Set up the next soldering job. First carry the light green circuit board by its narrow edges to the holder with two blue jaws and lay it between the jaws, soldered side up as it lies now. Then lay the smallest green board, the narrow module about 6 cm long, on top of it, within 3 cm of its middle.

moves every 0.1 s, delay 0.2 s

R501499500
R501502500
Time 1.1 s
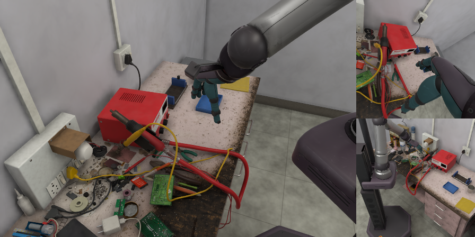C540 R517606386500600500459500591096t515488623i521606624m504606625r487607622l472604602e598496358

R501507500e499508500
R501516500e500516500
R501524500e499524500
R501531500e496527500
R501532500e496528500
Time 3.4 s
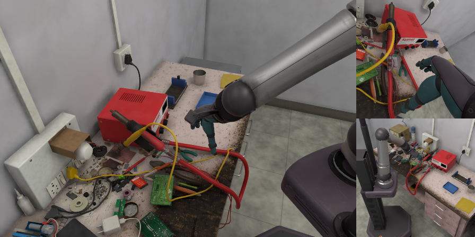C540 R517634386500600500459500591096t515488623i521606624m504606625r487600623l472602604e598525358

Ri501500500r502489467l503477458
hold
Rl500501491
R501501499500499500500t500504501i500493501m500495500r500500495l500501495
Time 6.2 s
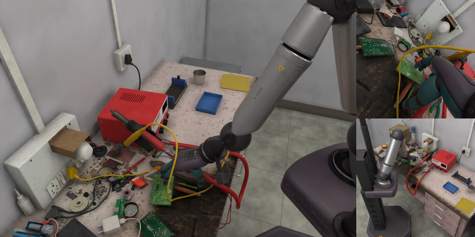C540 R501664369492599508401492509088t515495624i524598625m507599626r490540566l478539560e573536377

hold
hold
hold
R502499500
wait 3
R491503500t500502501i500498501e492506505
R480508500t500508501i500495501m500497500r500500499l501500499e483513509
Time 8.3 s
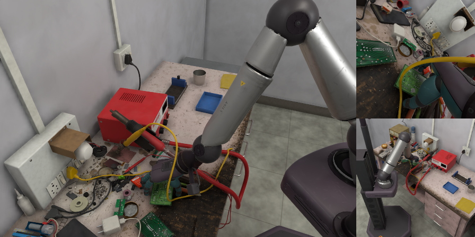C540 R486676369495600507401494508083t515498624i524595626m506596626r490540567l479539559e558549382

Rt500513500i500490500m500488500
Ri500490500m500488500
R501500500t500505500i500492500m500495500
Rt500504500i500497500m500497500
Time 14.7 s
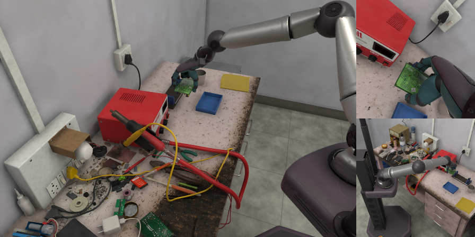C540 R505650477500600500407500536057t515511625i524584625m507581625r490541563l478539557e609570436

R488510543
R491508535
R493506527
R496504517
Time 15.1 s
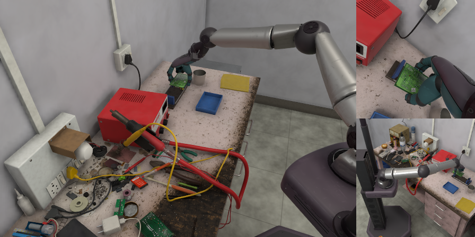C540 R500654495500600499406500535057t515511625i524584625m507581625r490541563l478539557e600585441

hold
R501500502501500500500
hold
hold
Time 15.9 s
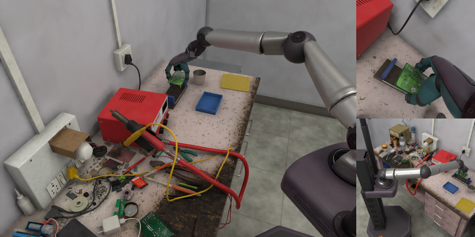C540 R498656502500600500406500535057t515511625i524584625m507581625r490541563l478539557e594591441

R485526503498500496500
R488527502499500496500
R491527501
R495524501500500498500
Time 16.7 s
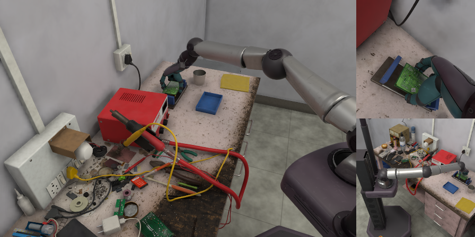C540 R492671504506600497407506535057t515511625i524584625m507581625r490541563l478539557e579604438

R501503499
hold
hold
hold
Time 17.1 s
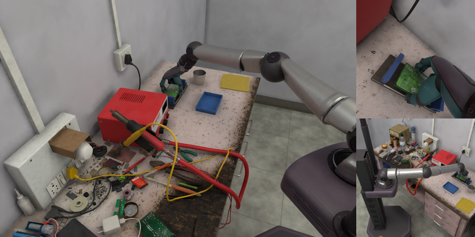C540 R492674504506600498407507535057t515511625i524584625m507581625r490541563l478539557e579606438

Rt500502500
Rt500501500i500499500
Rt500499500i500501500m500501500
Rt500497500i500504500m500504500
Rt500495500i500506500m500506500
Rt500485500i500512500m500517500r500500501l500500501
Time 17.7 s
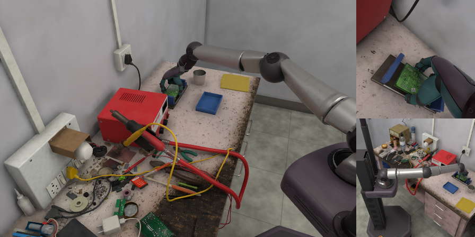C540 R492674504506600498407507535058t515510625i524585625m507581625r490541563l478539557e578607438

Rt500487500i500511500m500514500r500500502l500500502
Ri500507500m500511500
Rm500503500r500500502
Rl501500501
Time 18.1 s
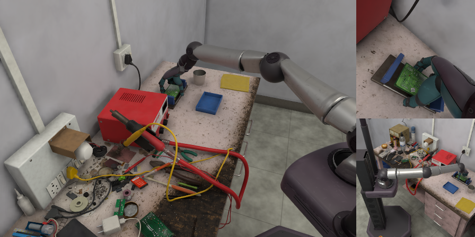C540 R492674504506600498407507535084t515497625i524597625m507596626r490541564l478539558e578607438

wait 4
R502498499
R502493499
R502486499
R502478499
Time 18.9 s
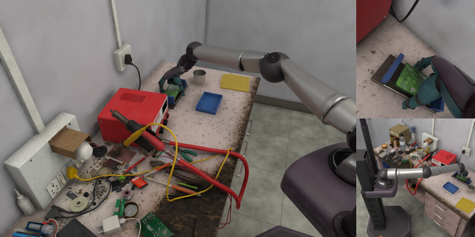C540 R492674504506600498407507535089t515495625i524599625m507599626r490541566l479539559e578607438

R503471500
R506464501
R509460501e508483502
R510459501
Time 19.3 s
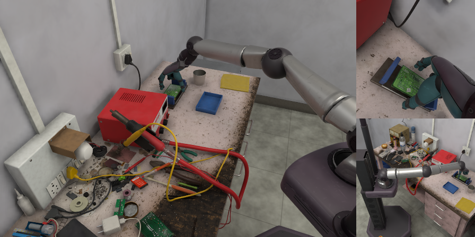C540 R492667504506600498407507535089t515495625i524599625m507599626r490541566l479539559e579603438

R509464500
R507475500
hold
hold
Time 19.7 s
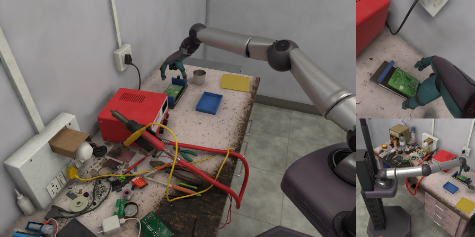C540 R495655505506600498407506535089t515495625i524599625m507599626r490541566l479539559e582597439

R501498499
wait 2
Rm499499500
Rt500499500i498502500m498483497
Rt500496499i495505499m498459483
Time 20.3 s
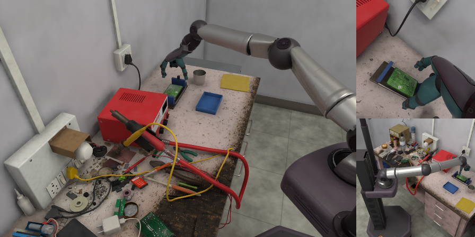C540 R495653505506600498407506535089t515495625i524599625m507599626r490541566l479539559e583595438

Rt500494499i493506499m499452464
Rt500494499i494505499m501464455
Ri496502499m501484467
hold
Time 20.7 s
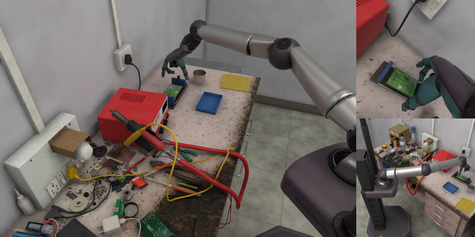C540 R495653505506600498407507535074t515490624i518605624m505552600r490541566l479539559e583595438

Rm501499495
hold
Rm500500499
R501499498t500506501i500497500
R498495490500499501500t500517501i500488500
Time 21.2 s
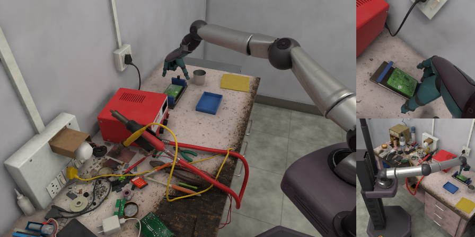C540 R495653505506600498407507535070t515488623i515602625m506543575r490541566l479539559e583595438

R494490478500498501500t500516501
R489483465501497502500t500513500i500493499
R485479455501496502500t500513500i500491499
R482477448501496503500t500514500i500487500
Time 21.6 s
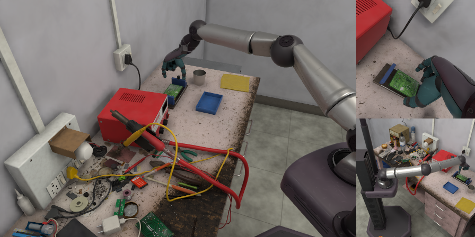C540 R493651501505600498406506534048t515503624i515590625m506543575r490541566l479539559e585593439

R480476443500495503500t500512500i500488500
R480476441500495503500t500503500i500497500m500500499
R479476439500495502500t501514498i501487498m500500497r500500498l500500499e502472489
R479477438501495502500t500501500i500497500m500500499r500499500l500500501e499474488
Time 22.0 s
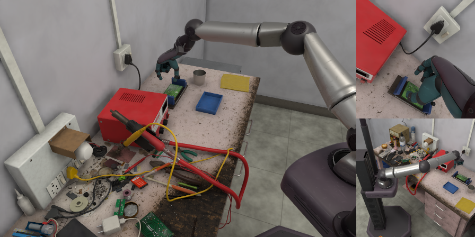C540 R488645487503600499405503530029t515517624i515578625m506543575r490541566l479539559e590582437

R478478437500495502500t501509498i501488498l500500499
R479480437500495501500t499495501i499503501m500500502r500500501l500500501
R479482437500495501500
R479483437500496501500t499495501
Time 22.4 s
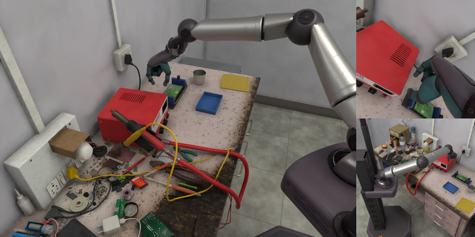C540 R479636464500600500403500524017t516524623i516569624m506543573r490540565l479539559e590572433

R478484437500496501500
R477484437500496500500
R476485437500495500500e479488481
R475485437500495500500
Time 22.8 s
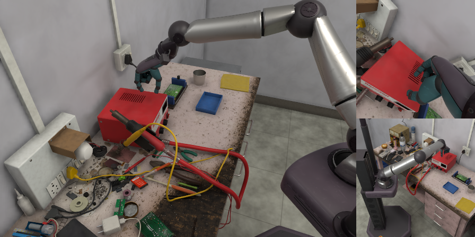C540 R471631443500600500402500519024t515520624i515574625m506543575r490540566l479539560e586564426

R475486437500495500500
R477488437500496500500
R479490436500496500500
R482494434500496499500
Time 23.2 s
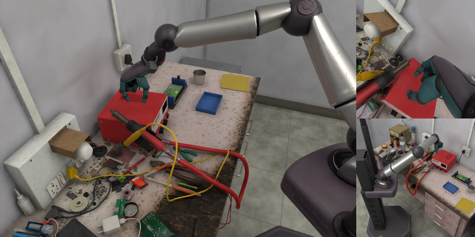C540 R464627425500600500401500514024t515520624i515574625m506543575r490540566l479539560e579560420

R486499433499496499500e477495477
R491505433499496498500e479496478
R495511433500496498500e481496478
R500518435500496498500e482496477
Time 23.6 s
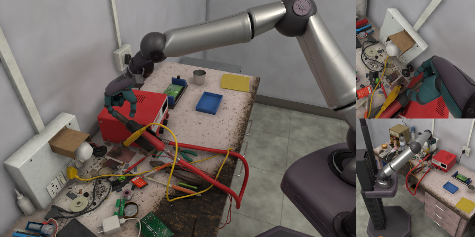C540 R456625401501600500400501509024t515520624i515574625m506543575r490540566l479539560e571556411

R505525437500496498500e483497478
R508532441500497498500e483499479
R510538445500497498500
R509543450
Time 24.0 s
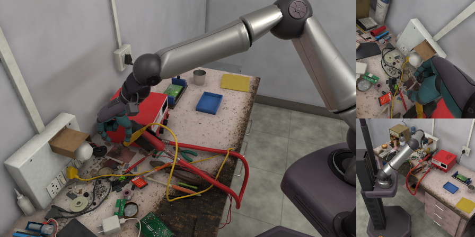C540 R456632379504600500400504504024t515520624i515574625m506543575r490540566l479539560e565555404

R507546454500497499500
R504545462500498499500
R501542469500498499500
R500537479
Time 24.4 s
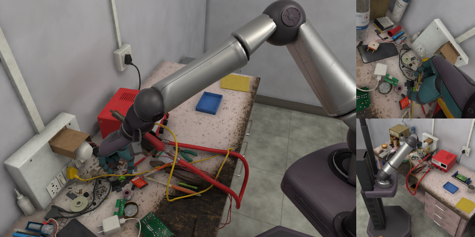C540 R458646363506600500400506501024t515520624i515574625m506543575r490540566l479539560e559556397

R500531487
R501521494
hold
hold
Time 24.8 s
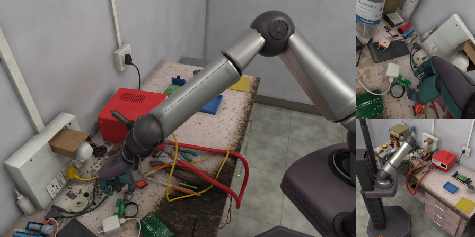C540 R458658357507600500400507500024t515520624i515574625m506543575r490540566l479539560e552560391

hold
hold
R498509500500500498500
R494518501500499497500e488521505
R492527501499499496500e484528505
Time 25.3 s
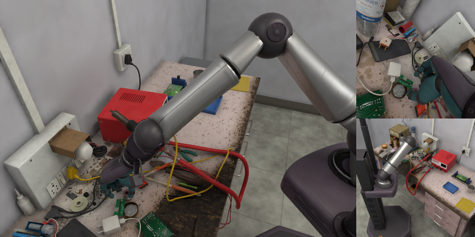C540 R458661356507600500400507500024t515520624i515574625m506543575r490540566l479539560e551560390

R492529501499499496500e483529504
R495528501e485525501
R497525500e488520500
R499520500
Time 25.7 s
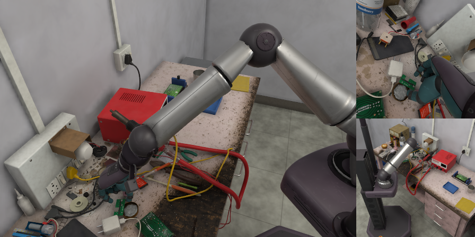C540 R456668356511599500401511499024t515520624i515574625m506543575r490540566l479539560e547568392

R500515499
hold
hold
R501500500
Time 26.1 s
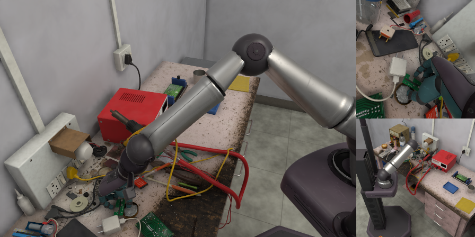C540 R455675357512599499401512499024t515520624i515574625m506543575r490540566l479539560e544573392

hold
hold
Rt500512500i500489500
Rt500505499i500496499m500500499l500500499
Rt500504500i500496500m500501500
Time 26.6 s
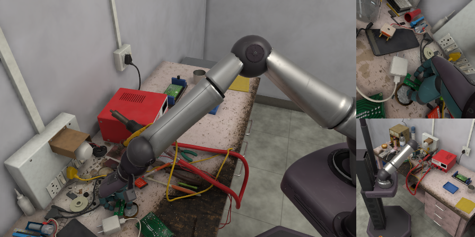C540 R455677357512599499401512499023t515520624i515573625m506543575r490540566l479539560e543573391

R501499500t500504500i500495500
Rt500502500i500497500l501500500
Rt500504500i500494500
Rt500503499i500496499m500500499
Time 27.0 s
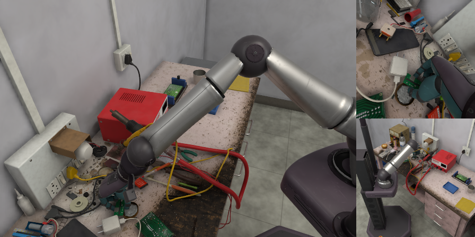C540 R455677357512599499401512499013t515527624i515566626m506544574r490540566l478539559e543573391

Rt501507498i501492498m500500497r500500497l500500498
Rt501507498i501493498
Rm500500497r500500497l500500497
Rm500500497r500500497
